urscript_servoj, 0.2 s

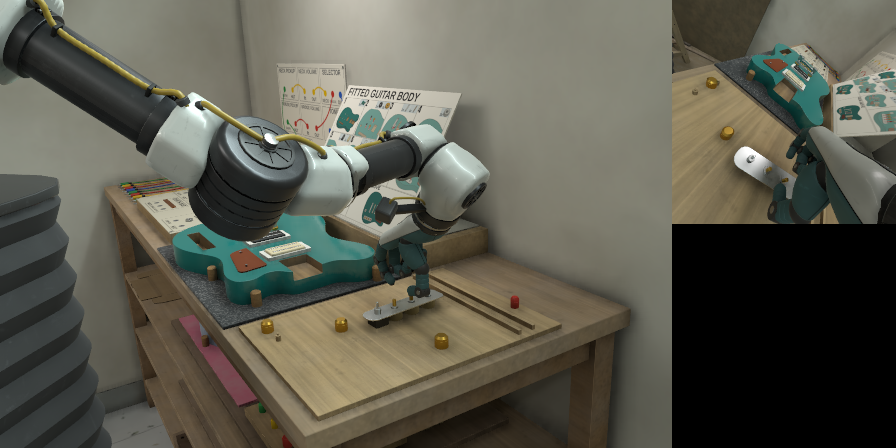R joints 12 50 70 84 -76 -74, 406 -492 886, 0 1 -100, 59 81 1, 23, tips 16 21 107, 17 74 107, 6 44 75, -10 40 66, -21 39 60. Torso joints 457. Base. Camera -420 -752 1272, 87 38 -30, 38 -92 -7
servoj([0.2057, 0.8694, 1.2253, 1.4660, -1.3332, -1.2885])
rq_move(194)
set_thumb([0.016, 0.021, 0.107])
set_index([0.017, 0.074, 0.107])
set_middle([0.006, 0.044, 0.075])
set_ring([-0.010, 0.040, 0.066])
set_little([-0.021, 0.039, 0.060])
set_torso([0.457])
set_base([0.000, 0.000, 0.0000])

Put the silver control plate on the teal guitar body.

servoj([0.2217, 0.8465, 1.1805, 1.4426, -1.3339, -1.3290])
set_thumb([0.017, 0.021, 0.106])
set_index([0.016, 0.073, 0.107])
set_ring([-0.010, 0.041, 0.066])
set_base([0.000, 0.000, -0.0006])
